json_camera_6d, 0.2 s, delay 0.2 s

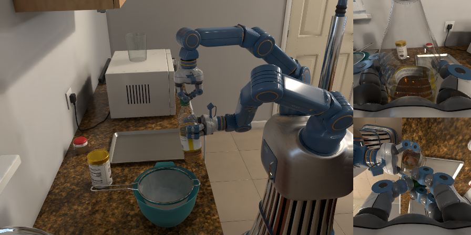R 46 -82 1169, 3 89 46, -99 8 -10, 0, tips 0 -9 108, 20 7 111, -22 7 109. L 47 32 1231, -100 7 -6, -8 -45 89, 70, tips 0 47 116, 15 -46 117, -16 -45 117. Camera 770, -2 -89 -45
{"right": {"position": [0.046, -0.082, 1.169], "rotation": [0.129, 0.449, -0.884, -0.991, 0.084, -0.102], "gripper": 0.000, "thumb": [0.000, -0.009, 0.108], "index": [0.020, 0.007, 0.111], "middle": [-0.022, 0.007, 0.109]}, "left": {"position": [0.047, 0.032, 1.231], "rotation": [-0.033, -0.892, -0.451, -0.081, -0.447, 0.891], "gripper": 0.070, "thumb": [0.000, 0.047, 0.116], "index": [0.015, -0.046, 0.117], "middle": [-0.016, -0.045, 0.117]}}

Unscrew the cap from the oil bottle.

{"right": {"position": [0.048, -0.082, 1.171], "rotation": [0.842, 0.230, -0.487, -0.538, 0.397, -0.743], "gripper": 0.000, "thumb": [0.000, -0.007, 0.108], "index": [0.015, 0.005, 0.111], "middle": [-0.015, 0.007, 0.112]}, "left": {"position": [0.048, 0.030, 1.231], "rotation": [-0.026, -0.892, -0.452, -0.076, -0.449, 0.890], "gripper": 0.055, "thumb": [0.000, 0.025, 0.111], "index": [0.017, -0.028, 0.115], "middle": [-0.013, -0.029, 0.115]}}
